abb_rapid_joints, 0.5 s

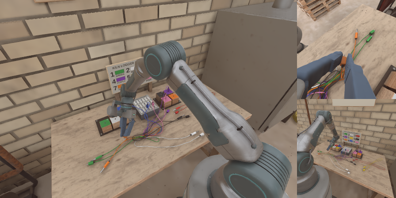R joints -9 54 87 32 67 56, 537 202 100, -44 43 -79, 87 43 -24, 12. Torso joints 283. Base. Camera 45 324 760, 66 -40 -64, -54 -84 -3
MoveAbsJ [-8.7,54.1,87.0,32.4,67.4,56.3], vmax, fine, tool0;
g_MoveTo 12.5;
Set_torso [282.6];
Set_base [0.0,0.0,0.0];

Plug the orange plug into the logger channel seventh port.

MoveAbsJ [-8.9,50.3,80.5,5.6,64.9,87.2], vmax, fine, tool0;
g_MoveTo 0.1;
